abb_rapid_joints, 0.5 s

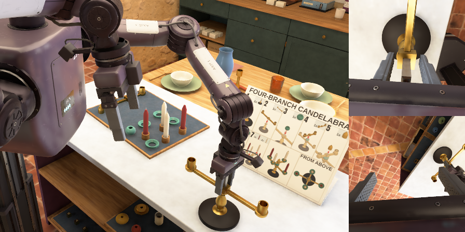R joints 169 40 -110 138 -67 53 -170, 298 -116 494, 20 0 -98, 0 100 0, 110. L joints 91 22 -117 77 -64 7 -69, 538 132 126, 0 0 -100, -58 -81 0, 44. Torso joints 835. Base. Camera 446 -691 866, -8 85 -52, 99 13 6
T_ROB_R: MoveAbsJ [169.2,39.6,-109.7,137.7,-66.8,52.8,-169.9], vmax, fine, tool0;
T_ROB_R: g_MoveTo 110.0;
T_ROB_L: MoveAbsJ [91.1,22.1,-117.0,76.9,-64.0,6.8,-69.4], vmax, fine, tool0;
T_ROB_L: g_MoveTo 43.8;
Set_torso [835.4];
Set_base [0.0,0.0,0.0];

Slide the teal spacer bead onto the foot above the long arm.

T_ROB_R: MoveAbsJ [169.2,39.5,-109.6,137.7,-66.7,52.8,-169.8], vmax, fine, tool0;
T_ROB_L: MoveAbsJ [95.0,26.1,-115.2,83.2,-67.4,7.1,-67.5], vmax, fine, tool0;
